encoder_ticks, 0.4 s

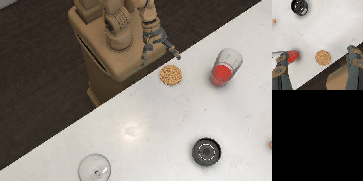R joints -7 -23 119 -24 65 125, 319 15 260, 49 -3 -87, -60 -74 -31, 106, tips 0 -64 122, 10 63 123, -10 63 123. Torso joints 506. Camera 689 -340 1114, -34 23 -91, 58 81 -2
1964,1781,3403,1777,2787,3466,106,0,-64,122,10,63,123,-10,63,123,506

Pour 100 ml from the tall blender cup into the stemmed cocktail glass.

1902,1801,3501,2005,2515,3385,106,0,-63,122,10,62,123,-10,62,123,506
